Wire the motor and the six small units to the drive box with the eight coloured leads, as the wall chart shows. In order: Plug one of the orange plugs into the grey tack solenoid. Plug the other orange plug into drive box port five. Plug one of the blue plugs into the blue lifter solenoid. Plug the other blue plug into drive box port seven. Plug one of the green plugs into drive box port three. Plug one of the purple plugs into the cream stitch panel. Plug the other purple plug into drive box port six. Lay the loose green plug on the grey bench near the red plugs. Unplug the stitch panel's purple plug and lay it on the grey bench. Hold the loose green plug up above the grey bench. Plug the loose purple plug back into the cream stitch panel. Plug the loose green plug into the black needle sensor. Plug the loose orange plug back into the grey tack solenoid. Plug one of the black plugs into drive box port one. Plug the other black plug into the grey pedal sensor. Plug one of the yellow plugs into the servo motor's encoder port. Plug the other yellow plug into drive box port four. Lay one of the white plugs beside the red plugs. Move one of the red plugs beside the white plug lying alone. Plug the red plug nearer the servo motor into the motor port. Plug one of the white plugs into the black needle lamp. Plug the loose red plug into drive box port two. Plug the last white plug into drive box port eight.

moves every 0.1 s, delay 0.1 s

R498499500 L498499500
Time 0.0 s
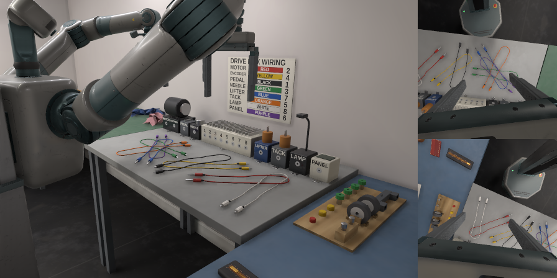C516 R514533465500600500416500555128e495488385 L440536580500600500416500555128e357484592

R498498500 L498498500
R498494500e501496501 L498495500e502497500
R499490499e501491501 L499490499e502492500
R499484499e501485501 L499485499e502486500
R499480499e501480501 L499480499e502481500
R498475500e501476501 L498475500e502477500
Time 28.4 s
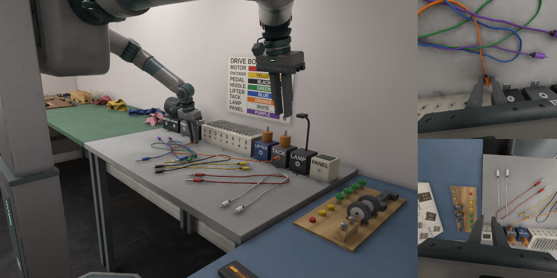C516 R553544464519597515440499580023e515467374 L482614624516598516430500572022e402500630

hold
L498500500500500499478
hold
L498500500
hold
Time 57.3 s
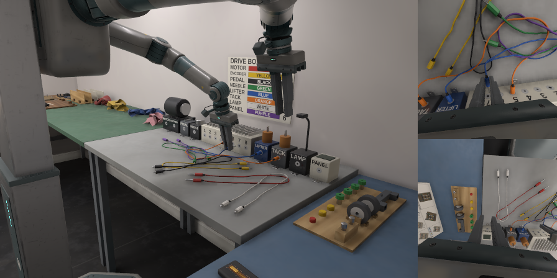C516 R554544464518597514440499580022e515469374 L522606574518597517434500575013e442500596

L506499500
L506499501
L506498502
L505499504500500499500
L504499505
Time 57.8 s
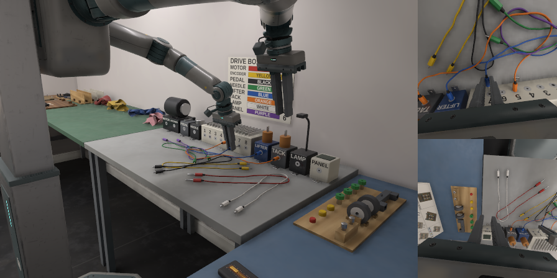C516 R554544464518597514440499580022e515469374 L525606574518597517433500575013e444501594

L504499505
L504498505
L504498505
L504499504
L504499504
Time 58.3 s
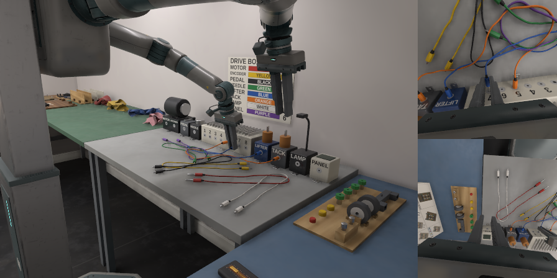C516 R554544464518597514440499580022e515469374 L528606576519597516433500575013e444501593

L505499505
L506499506
L507499507
L508499508
L507499507
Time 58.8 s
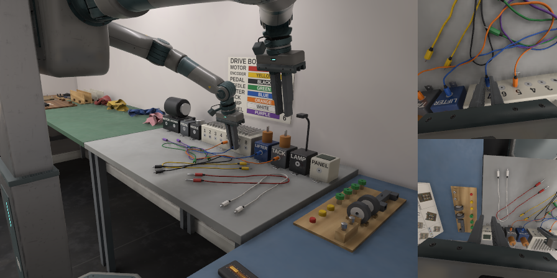C516 R553544464518597514440499580022e515469374 L529606577518597516433500574013e445502591

L499499500500500499500
L499499500501500498500
hold
hold
hold
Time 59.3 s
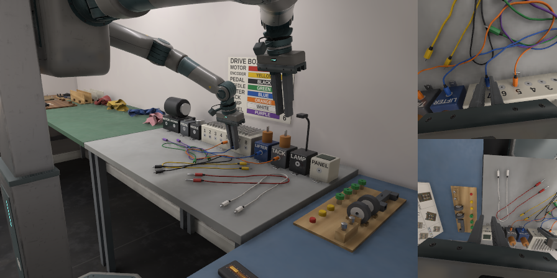C516 R554544464518597514440499580022e516469374 L529606577518597516433500574013e445502592

L499499500
hold
L501499501
L503500503
L504500504
L506500506501501498500
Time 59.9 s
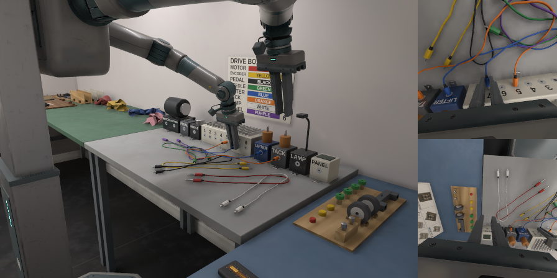C516 R553544464518597514440499580022e515469374 L529606577518597516433500574013e445502591

L507500507
L509500509
L511500510
L512500511502500497500
L500500501500500500500
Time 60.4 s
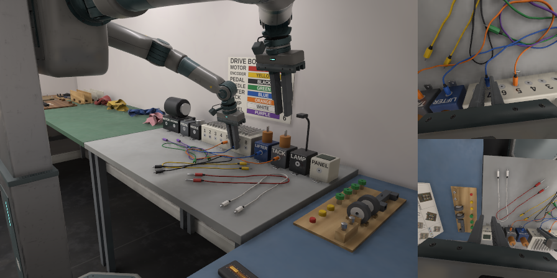C516 R553544464518597515440499580022e516469374 L530606578517597515433500575013e445502590

hold
hold
hold
hold
hold
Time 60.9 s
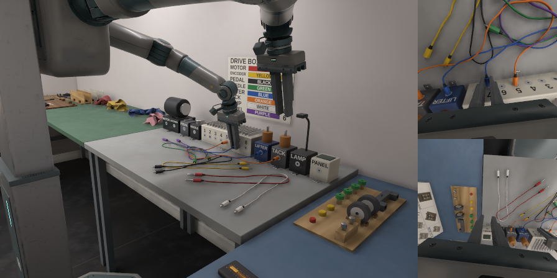C516 R554544464518597514440499580022e516469374 L530606578516597515433500574013e445502590

hold
L501500501
L502500502501500498500
L504500504
L505500505
L506500506501501497500
L508500507
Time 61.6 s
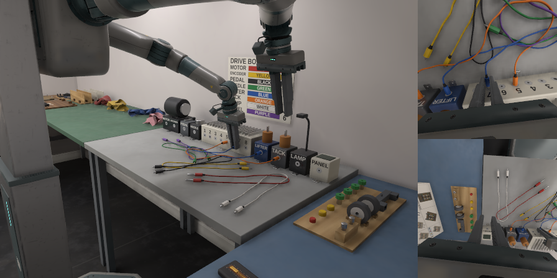C516 R553544464518597514440499580022e515469374 L530606578516597515433500574013e446502590

hold
L508500507502501497500
hold
hold
hold
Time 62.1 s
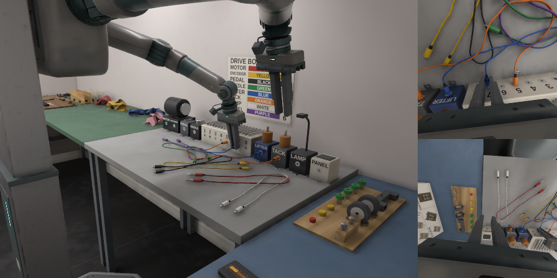C516 R553544464518597514440499580022e516469374 L530606578516597515433500574013e446502589

L507500508
L507499508
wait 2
L507499508
L506499508
hold
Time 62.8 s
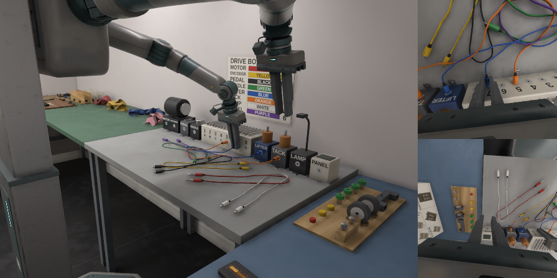C516 R554544464518597514440499580022e516469374 L531606579517597515434500575013e446502590

L504499506501500497500
hold
hold
hold
L504498506
L505498508
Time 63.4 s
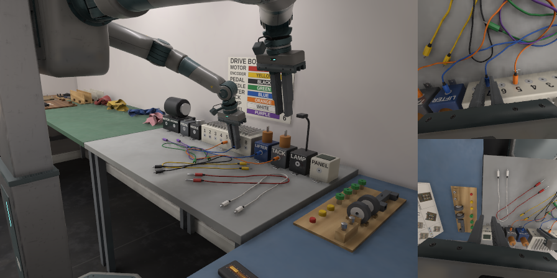C516 R553544464518597514440499580022e516469374 L531606579518597515433500575013e445502590

L506498509
L506498509
L505498508
hold
hold
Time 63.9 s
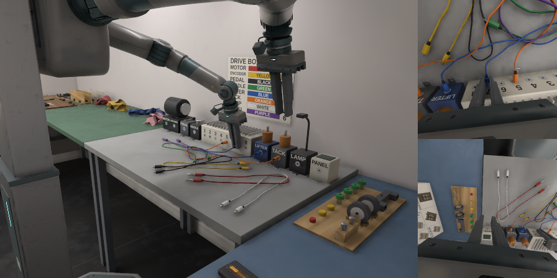C516 R553544464518597514440499580022e516469374 L532606580518597515434501575013e445502590

hold
L501499503
R498500502500501500500 L500500500502500498510
R494504510500505500500 L499500500502500498509
R488510520500511500500 L496499497
R480517534500519500500 L491490493
R473523546500525500500 L485480490500500500500
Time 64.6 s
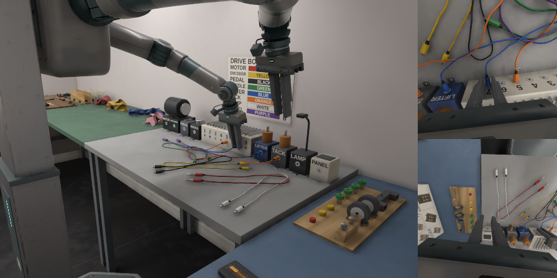C516 R553545467519597514444499583022e518468376 L532606580519597516433500575022e445502590

R468528557500530500500 L473469488
R465532563500534500500e554494592 L462462491
R463534566500536500500 L448461504
R462534567501537500500 L438464518499499501500
R461534566501537500500 L432469530
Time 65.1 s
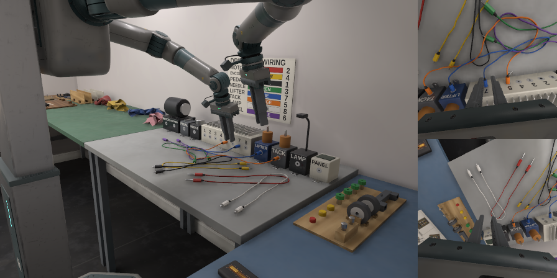C516 R541557489522597504482500598022e537465406 L521595576520597517434501575022e440492603

R461534567501537500500e521524608 L430472536499499502500
R461534566501537500500 L429473538499499502500
R462534566501537500500 L429474538499498502500
R462534566501536500500 L430474539
R462534566501536500500 L430475539499498502500
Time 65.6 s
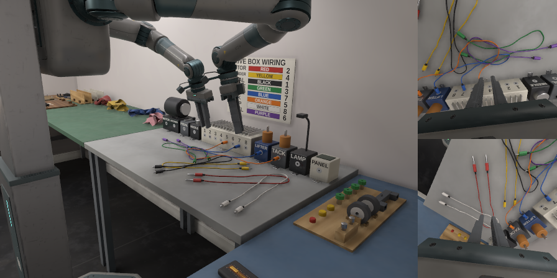C516 R526572516521597492534500594022e546475450 L494583590519597516433501574022e419480625

R462534566501536500500 L429475539
R462534567501537500500e474538579 L429475539e429476531
R462535567501537500500 L430475539499499501500e425477528
R463534565501536500500 L430475539500498501500e423477524
R467530558501532499500 L430475539e420479518
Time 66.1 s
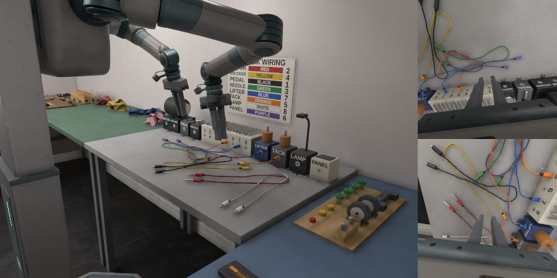C516 R511587543514597482577501564022e537491484 L466573606518597516431501573022e391471640

R473526549501527499500 L430475539e416480513
R480519537502520499500 L431474538500499501500e413483507
R487513525502514500500 L431474538e413484500
R493507513502508500500 L432474537500498501500
L432475537
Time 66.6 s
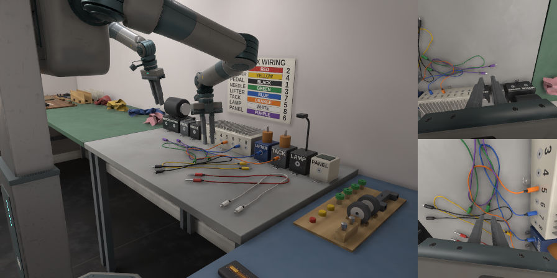C516 R499597563507597478595500532022e525501504 L437563623518597516430501571022e355463645

L433474537500498501500
L432475537e411502475
L432475537e417505470
L433475537500498501500
L440477533
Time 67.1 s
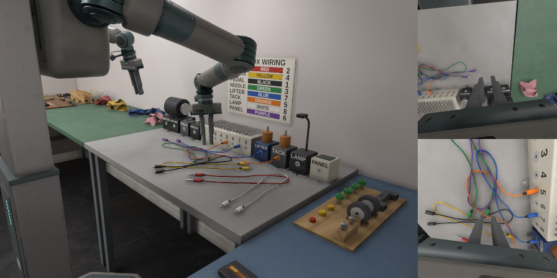C516 R499598565506598479596500529022e524503504 L409553638517597516429501570022e317462636

L449481528
L462486520
L473490514
L485494508
L493496503
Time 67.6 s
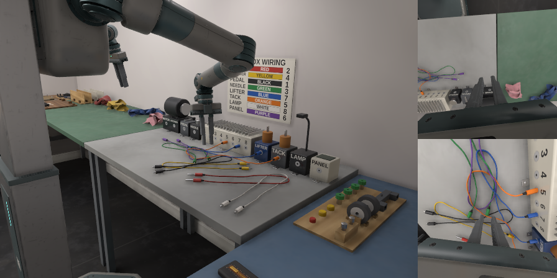C516 R499598565506598479596500529022e524502504 L389545649517597516428501569022e295467624

hold
hold
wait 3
L500498498
R501499498 L501498497
hold
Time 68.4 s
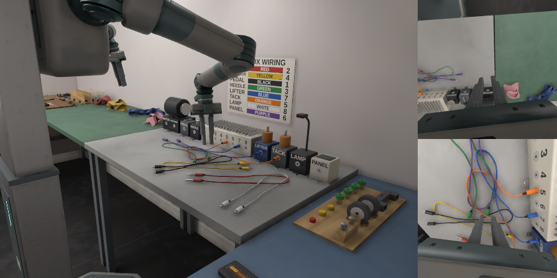C516 R499598565507598479596500529022e524502504 L387545651516597516428500569022e293468623

hold
hold
hold
R501507497500502500500
R501517495500505500500
R501527494500506500500
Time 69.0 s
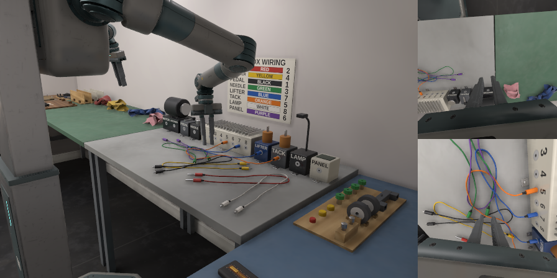C516 R499599564506598479596500528022e524503504 L387545650516597516428500569022e294468624

R501531494500506500500
R501530495500505500500
R501525497
R500518498
R500511499
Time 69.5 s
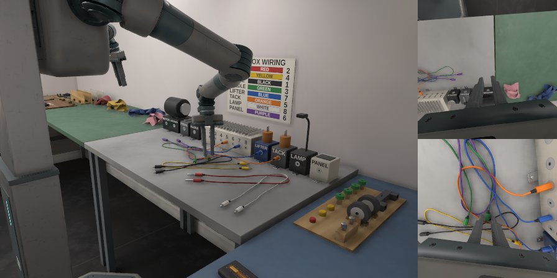C516 R500611563504597478598500521022e521510503 L387545650516597516428500569022e294468624

R500506499
hold
hold
hold
R500499499500500500478
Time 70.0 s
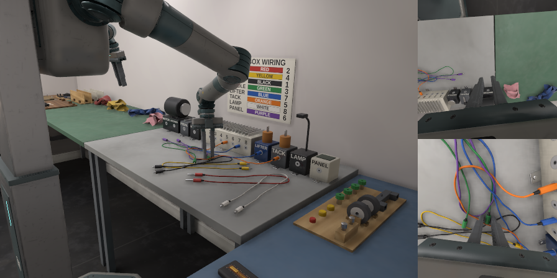C516 R500613563504598478598500520022e520511504 L387545650516597516428500569022e294468624

hold
hold
hold
hold
hold
hold
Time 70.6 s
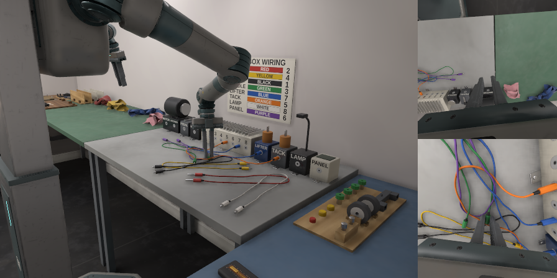C516 R500613563504597478598500520013e520511504 L387545650516597516428500569022e294468624

hold
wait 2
R497496508
R495491519
R494477529499500499500
R493464533499497499500
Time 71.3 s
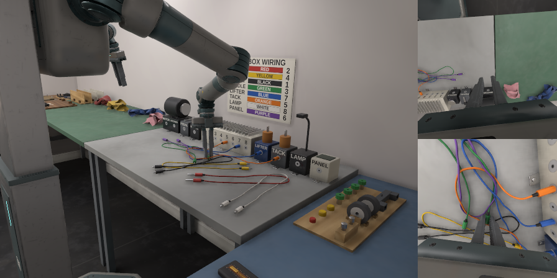C516 R499612566504597478598500520013e517510508 L388544650516597516428500569022e294468624

R495457533499485499500
R496459531500471500500
R498471528499456500500
R499483525499447499500
R499492524500442499500
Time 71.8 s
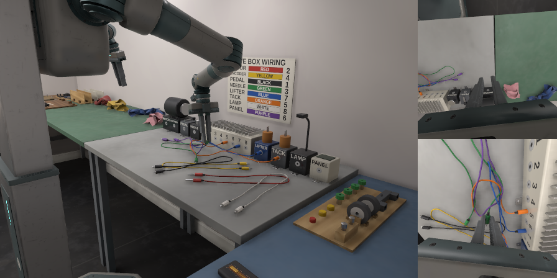C516 R497598579511597479589500545013e514502517 L387545650516597516428500569022e294468624

R498496523500440499500
R499497523500440500500
R498497523500440500500
R499497523501440500500
R498498523501439500500
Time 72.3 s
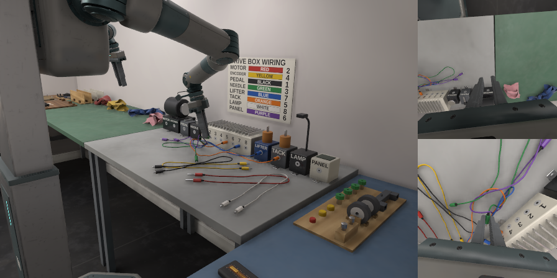C516 R497596590525597496517500599013e513495522 L387545650516597516428500569022e294468624

R499500523500439500500
R501502524500442500500
R507512524500453500500
R512520523501468500500
R513523518501482500500
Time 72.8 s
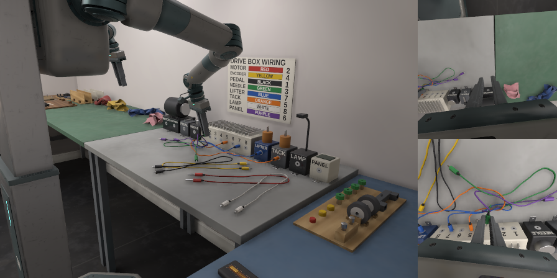C516 R497597599521597513446500584013e514493521 L387545650516597516428500569022e294468624

R511519513
R507511507
R504505502500499499500
hold
hold
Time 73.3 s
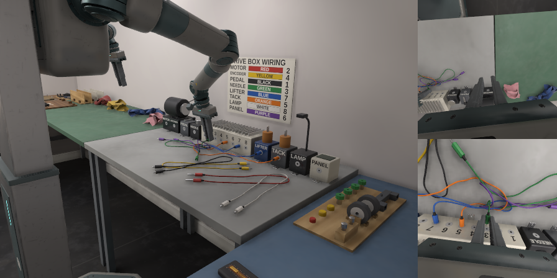C516 R501605605519597517433500575013e511498522 L387545650516597516428500569022e294468624

hold
hold
R500499500
R501499502
R501499504
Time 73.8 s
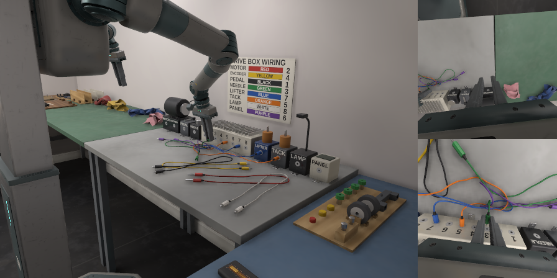C516 R501605605519597517433500574013e511498522 L387545650516597516428500569022e294468624

R502500505
R503500505
R504499504
R504498504
R504498503
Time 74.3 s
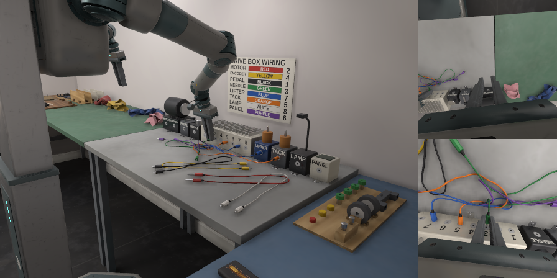C516 R503605607519597516433500574013e509498524 L387545650516597516428500569022e294468624

R504499503
R505499503
R506499503
R507499504501500500500
R508499505
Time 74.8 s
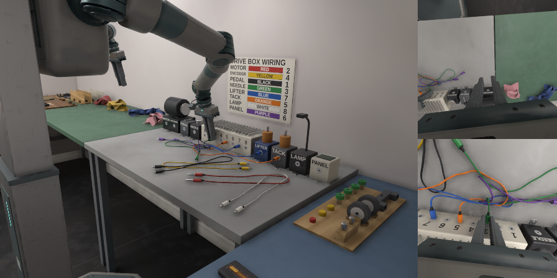C516 R503605608518597516433500575013e508499524 L387544650516597516428500569022e294468624

R507499505
R508499505
R509499506 L500499499
R509499506
R507499505
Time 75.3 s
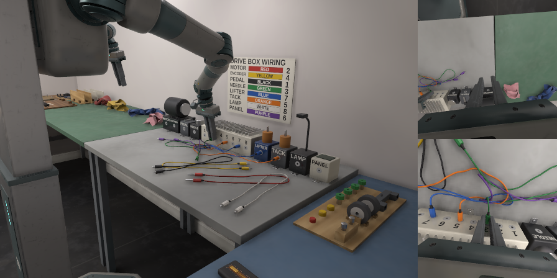C516 R505605610517597516433500574013e507500525 L387544650516597516428500569022e294468624

hold
hold
hold
R502499501
R499499498502500499510
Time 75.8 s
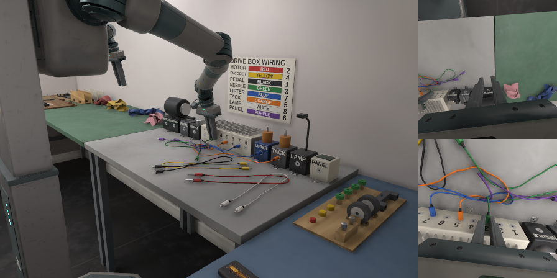C516 R505605610517597515433500574013e507500525 L387544650516597516428500569022e294468624

R499499498502500499509
R497498496
R493491492
R488482487
R480473480
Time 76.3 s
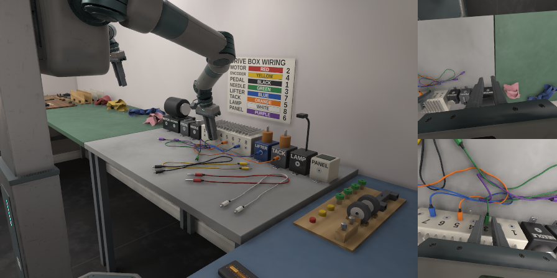C516 R504604609518597517433500574022e509499524 L387545651516597516428500569022e294468624

R472468474
R464469466
R457473460
R452480455499500501500
R449486454
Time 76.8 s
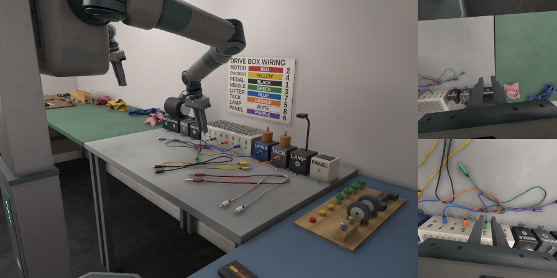C516 R491592597518597517433499574022e516489520 L387545650516597516428500569022e294468623

R453489457498500501500
R460492462
R470494471498500501500
R479496479
R488498488
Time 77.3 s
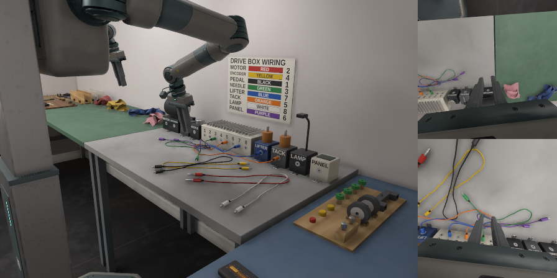C516 R474588582518597516433500574022e518487518 L387545650516597516428500569022e294468623

hold
R497499497
hold
hold
hold
B502503500
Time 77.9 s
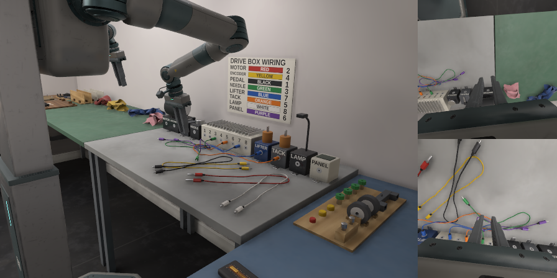C516 R472588580517597515433500574022e518487518 L387545650516597516428500569022e294468623

B510513500
B521525499
B529534499
B531538499
B529535499
